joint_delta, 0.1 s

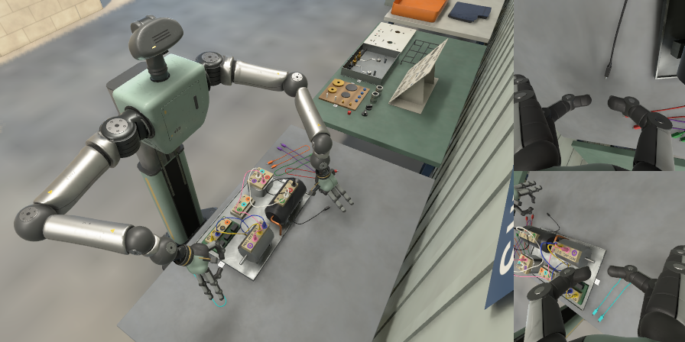R joints 79 86 -85 116 -47 10 -168, 521 -322 249, 40 49 -77, 42 -85 -32, 22, tips 0 -21 129, 23 101 131, 0 19 130, -23 103 129. L joints 83 29 -103 73 -66 -16 117, 663 227 90, 25 11 -96, -93 30 -21, 22, tips 0 21 129, 23 -101 131, 0 -19 131, -23 -103 129. Torso joints 819. Base. Camera 905 -640 1247, -38 54 -75, 84 55 -4

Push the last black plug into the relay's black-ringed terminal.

R500500500500500501500499t500501500i500503498m500500500r500500500 L485385443396444442498501t500500500i500497497m500500500r500500500 B500500500
